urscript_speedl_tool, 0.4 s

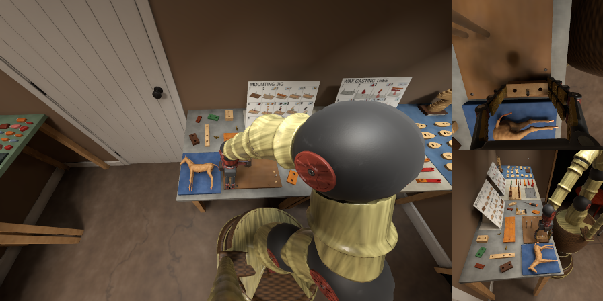R 18 762 296, 0 100 0, 4 0 -100, 93. Base. Head 0 58. Camera 798, 0 85 52, 100 0 0

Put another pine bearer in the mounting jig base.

speedl(in_tool([0.000, 0.000, 0.000, 0.00, 0.00, 0.00]), a=5)
rq_move(54)
set_base([0.000, 0.000, 0.000])
set_head([0.00, 0.00])
